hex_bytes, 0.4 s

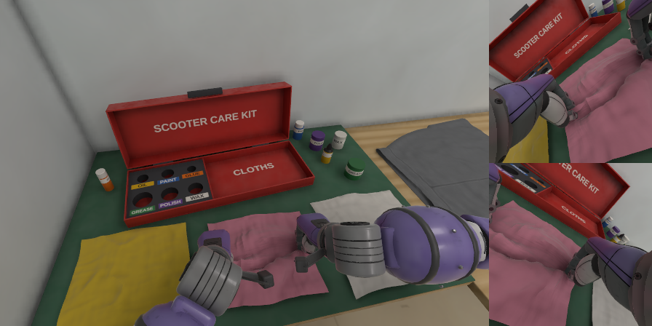R 140 534 284, 0 100 0, -14 0 99, 0, tips 12 49 121, 20 52 124, 4 54 124, -12 49 122. L -46 535 247, 0 100 2, 14 2 -99, 0, tips 17 -39 123, 22 -50 126, 9 -51 124, -13 -47 122. Base. Camera 550, 0 68 73, 100 0 0

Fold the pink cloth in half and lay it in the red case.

7FE7FB777800800800FFF8008008008008008008008008008008008007FF80276E7EC80B7F8FFF800800800800800800800800800800800800800800800
